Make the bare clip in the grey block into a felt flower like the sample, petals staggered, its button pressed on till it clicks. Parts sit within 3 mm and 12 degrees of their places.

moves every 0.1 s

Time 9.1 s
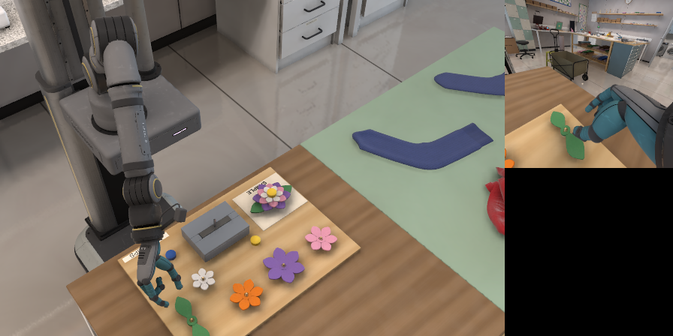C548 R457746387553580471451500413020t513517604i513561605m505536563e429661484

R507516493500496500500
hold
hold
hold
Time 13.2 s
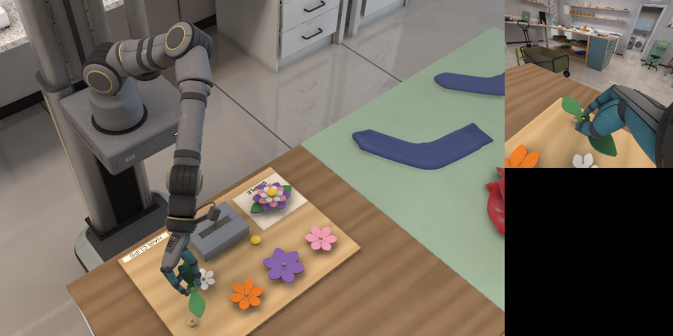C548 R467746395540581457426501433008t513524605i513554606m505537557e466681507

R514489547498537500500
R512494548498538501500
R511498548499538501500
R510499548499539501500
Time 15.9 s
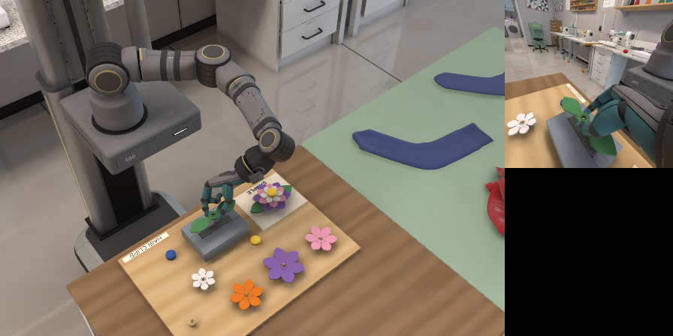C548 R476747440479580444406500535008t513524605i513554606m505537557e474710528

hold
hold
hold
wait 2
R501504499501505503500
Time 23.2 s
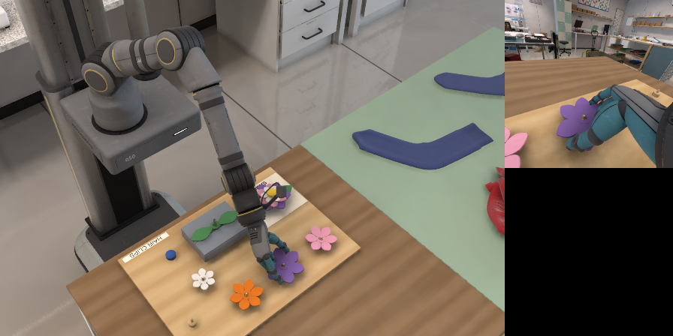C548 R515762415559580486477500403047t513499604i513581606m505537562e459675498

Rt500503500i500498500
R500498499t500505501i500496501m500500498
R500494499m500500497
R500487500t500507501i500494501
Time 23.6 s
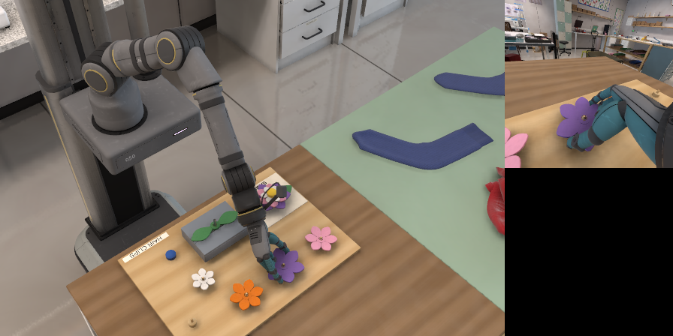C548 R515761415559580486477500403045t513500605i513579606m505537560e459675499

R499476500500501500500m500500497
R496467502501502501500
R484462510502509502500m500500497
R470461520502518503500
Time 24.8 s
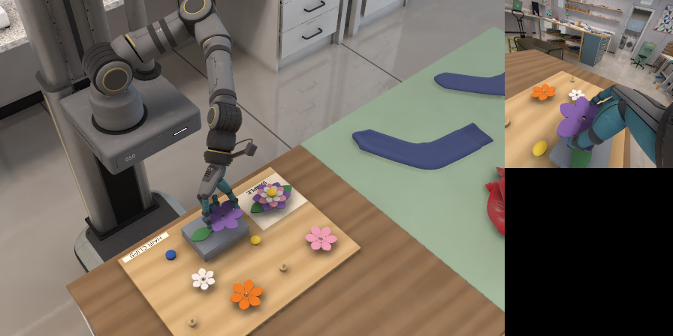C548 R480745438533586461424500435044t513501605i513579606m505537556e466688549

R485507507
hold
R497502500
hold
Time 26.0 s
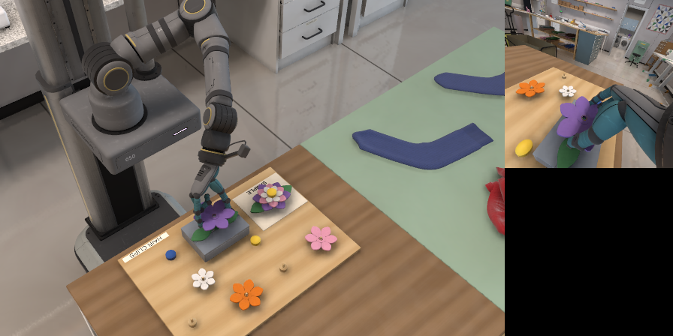C548 R476748440531587461422500438044t513501605i513579606m505537556e466689551

R499512499
R499513499
R499513499
R500512499
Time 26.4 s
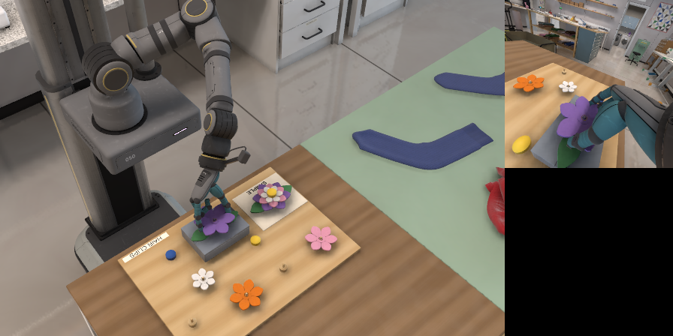C548 R476752440531587463422501438044t513501605i513579606m505537556e467690549

R500509499
R500506499
hold
hold
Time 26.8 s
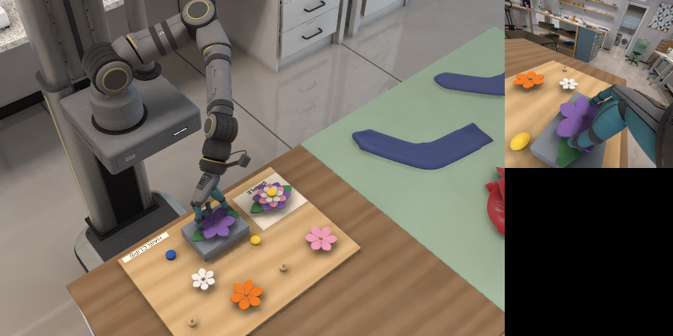C548 R476754440531587463422501438044t513501605i513579606m505537556e467691549

hold
R499500499t500503500i500497500
Rt499500500i499500500
R499499499t500499500i500501500
Rt500498500i500502500
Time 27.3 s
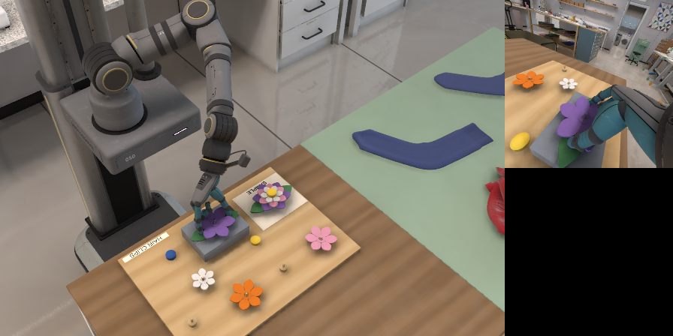C548 R476754440531587463422501438045t512500605i513580606m505537556e467691549

Rt500498500i500502500
Rt500497500i500502500
Rt500492499i500506499m500500502
Ri500506499m500500504
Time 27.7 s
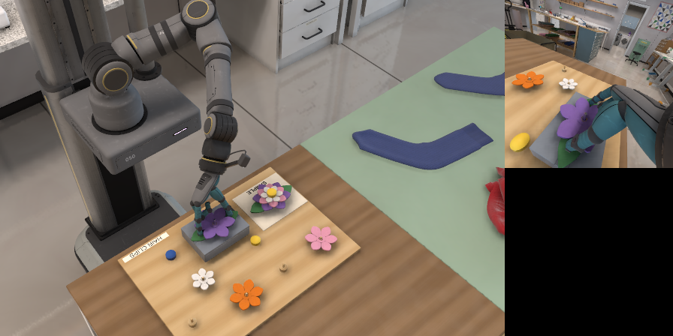C548 R476754440531587463422501438050t512497605i513583605m505537556e467691549

R500497499t500505500i500495500m500500506
R500488499t500507501i500493501
R506479499500498499500t500506500i500496500
R520474497499493499500t500503500i500501499
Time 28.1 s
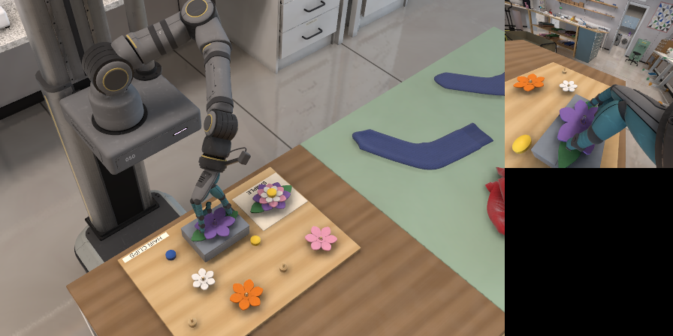C548 R477751440531587463422501438045t512499605i513578607m505537562e467689549

R538475495498485498500t500503500i500503499
R553484492498476496500t500502500i500503498
R563492491497470495500i500504498
R567498490497467494500i500504498
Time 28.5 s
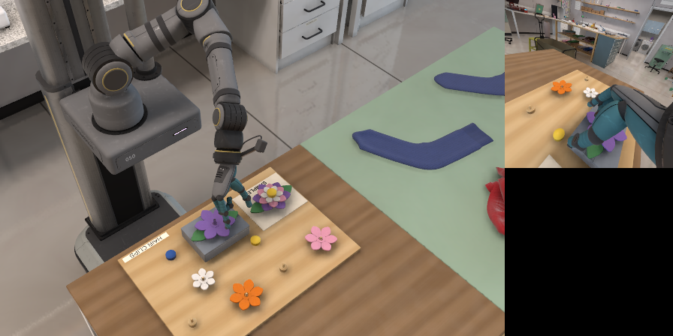C548 R492745438542586470438502421043t512502605i513577607m505537562e465682546

R569502491497465494500i500506499
R569508491497465494500t500504500i500502499m500500498
R565513491496467494500t500500499i500503499m500500501
R558517492496472494500t500499500i500501499m500500501
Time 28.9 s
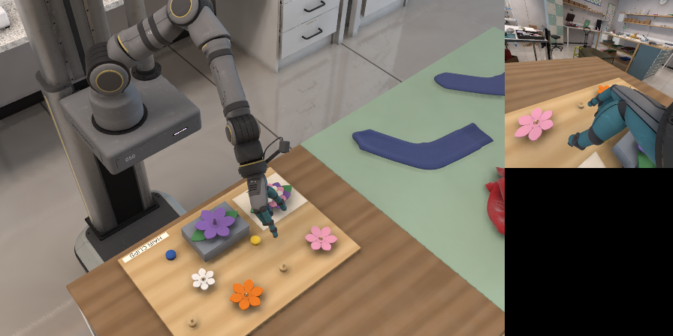C548 R516748436555582487474502404041t513504605i513578607m505537561e463671527

R547517493497479495500i500503498m500500501
R533515495498487496500i500503498
R520512497i500504498
R510508499i500504498
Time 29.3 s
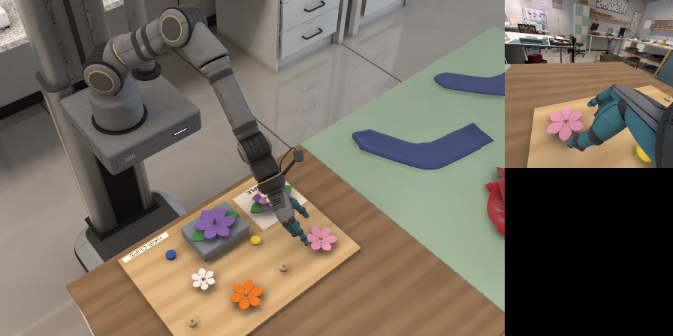C548 R529754434560580495492500400043t512501605i513577607m505537562e461670511

Rt500502500i500505499
Rt500505500i500502499m500500498
Ri500501500m500500497
Rt500498500i500505499m500500501
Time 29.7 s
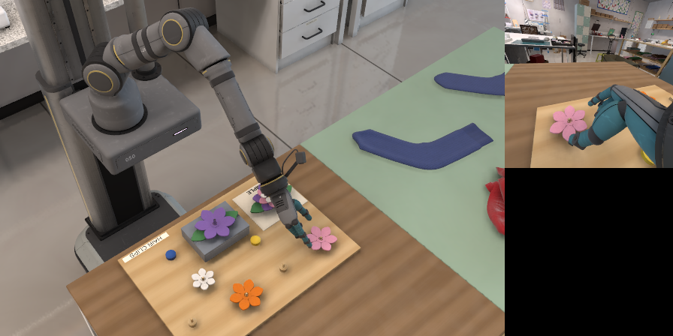C548 R530755434560580495493500400040t513505605i513580606m505537560e461671510

R499500500i500500499m500500502
Ri500500499
Ri500499499
Ri500502499
Ri500503499
Ri500503498
Rt500502500i500505499m500500499
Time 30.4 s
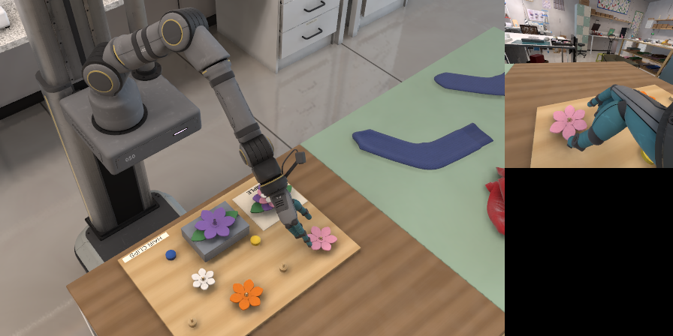C548 R530755434560579495493500400043t513501605i513577607m505537563e461671510

Rt500505500i500502499m500500497
hold
Rt500504500i500499500m500500497
Rt500497500i500502499m500500502
Ri500499499
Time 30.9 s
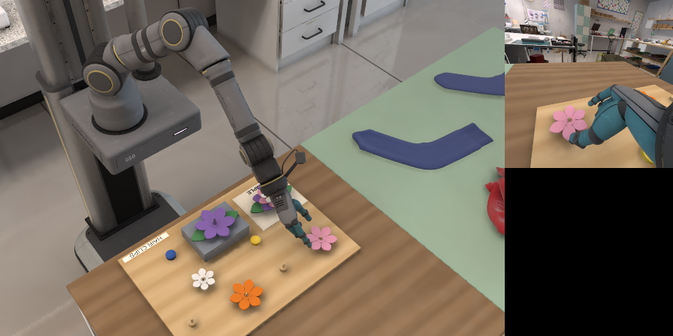C548 R530755434560580495493500400039t513506605i513579606m505537559e461671510

Rt500496500
R500499499t500499500i500501500
Rt500505500i500497501m500500499
Rt501500500i500498500m500500501
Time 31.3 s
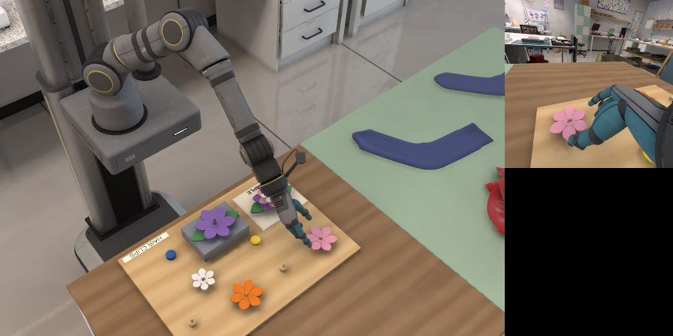C548 R530755434560579495493500400042t513503605i513578606m505537562e461671510

Rt500503500i500494500m500500499
Rt500502500m500500497
Rt500497500i500502500m500500501
Rm500500502
Rm500500502
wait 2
R507504499
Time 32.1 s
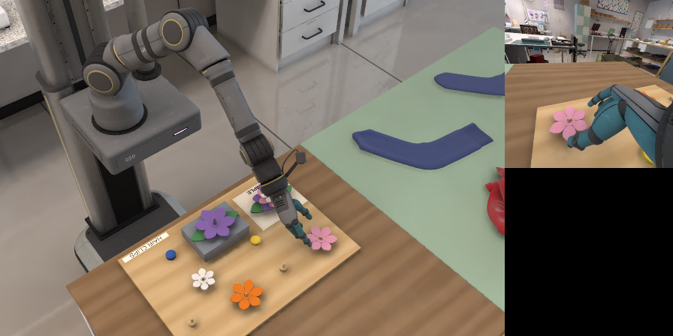C548 R530755434561579495493500400043t513501605i513577606m505537562e461671510

R514508498
R519513498
R519515498500500499500
R513515498
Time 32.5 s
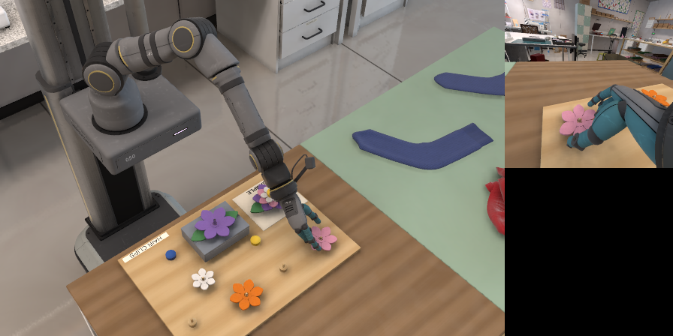C548 R536759433561579496493500400043t513501605i513577606m505537562e465678511

R507513499
hold
hold
hold
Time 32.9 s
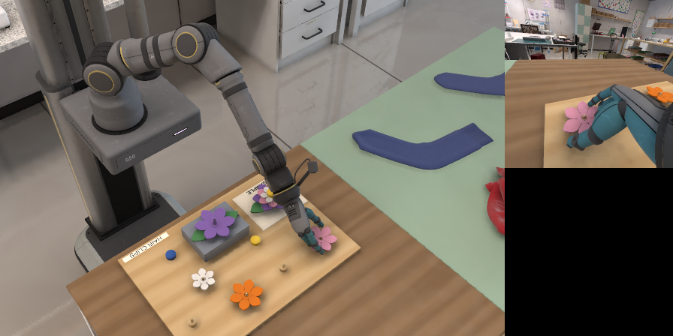C548 R537762433561579496493500400041t513503605i513576606m505537562e467681511

hold
Rt500501500
Rt500503500i500498500
hold
Rt500503500i500498500
Rt500503500i500498500
hold
Rt500503500i500498500
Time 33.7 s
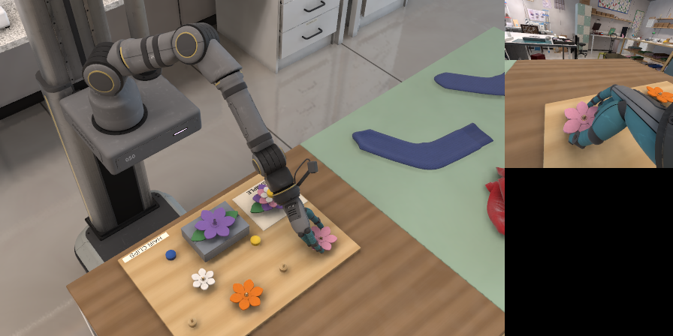C548 R537762433561579496493500400036t513506605i513574606m505537562e467681510

Ri500498500
Rt500503500
Rt500498500i500502500
Rt500502500i500498500m500500499
Rt500504500i500496500m500500497
hold
R499494499t500505500i500496500m500500497
R499486499i500496500m500500497
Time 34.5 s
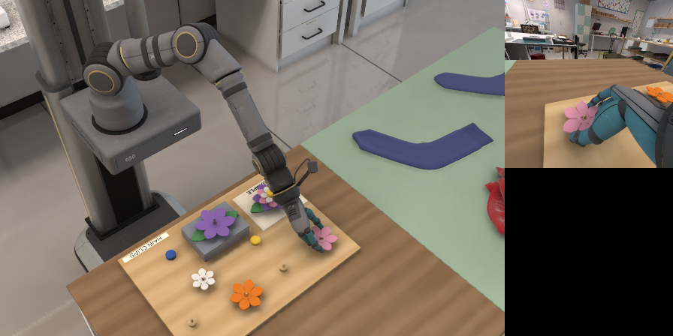C548 R537761433561579496493500400034t513508605i513572606m505537559e467681511

R498474500
R494464501501501500500i500496500m500500498
R478459502501504501500m500500498
R459461504501507503500
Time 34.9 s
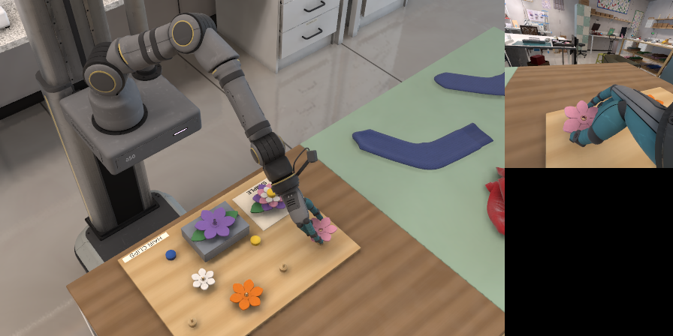C548 R535751434561579495491500400034t513508605i513572606m505537557e465675515

R442472506501509504500i500496500
R431484507501511504500
R426493508501511505500
R424498508501512505500
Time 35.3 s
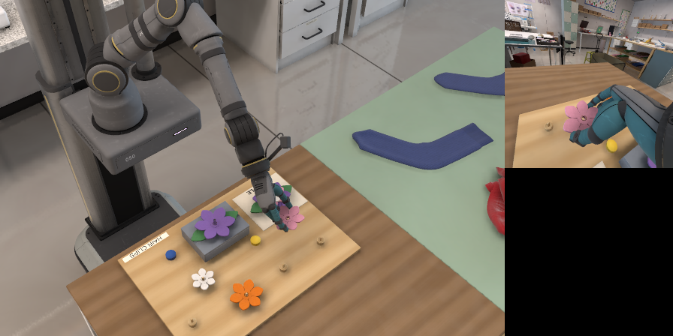C548 R514744436557582489480501402033t513508605i512572606m505537556e457664523

R423500508501512505500
R424501508501512505500
R429504507502510505500
R438507506501508504500
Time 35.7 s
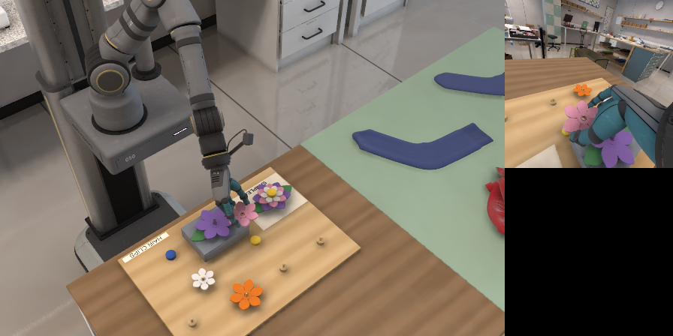C548 R489744439550585483468500405033t513508605i512572606m505537556e449656528

R454509504501505503500
R469509503
R484507501
hold
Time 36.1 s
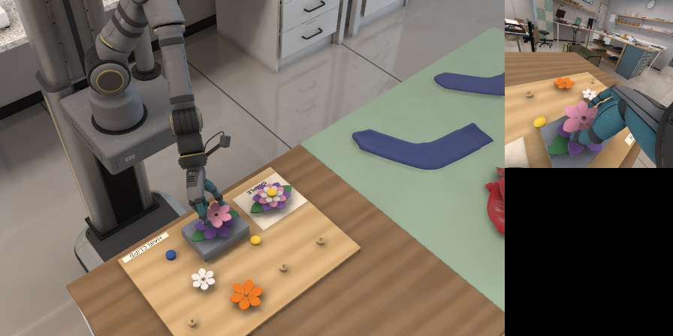C548 R476747440548586482464500407033t513508605i512572606m505537556e443652526

Rt500505500i501495500
hold
hold
hold
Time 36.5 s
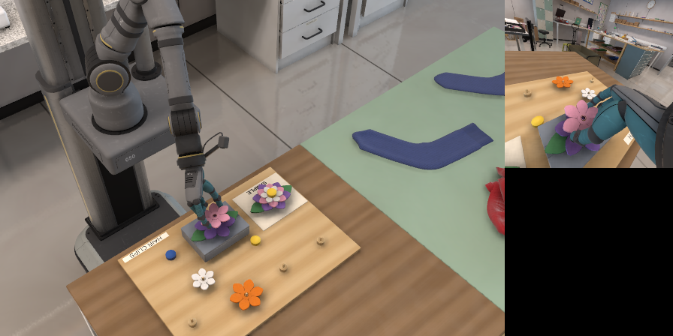C548 R476747440547586482463500407033t513509605i513571606m505537556e443652526

hold
hold
R499502499503500506500
R500503498505501510500
